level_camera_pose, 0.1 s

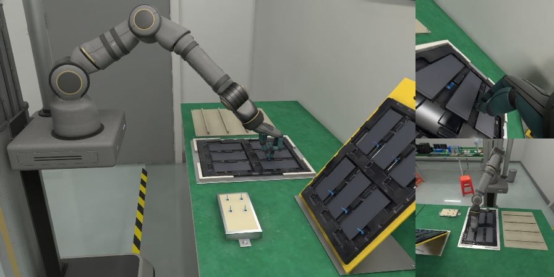R 192 476 925, 6 100 0, 100 -6 -4, 0, tips 13 33 105, 14 43 106, 5 37 60. Base. Camera 497, 0 42 91, 100 -1 0
R548619481506600500600494496000t500500500i500500500m500500500 B500500500

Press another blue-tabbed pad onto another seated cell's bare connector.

Rt500499500i500500499m500500501
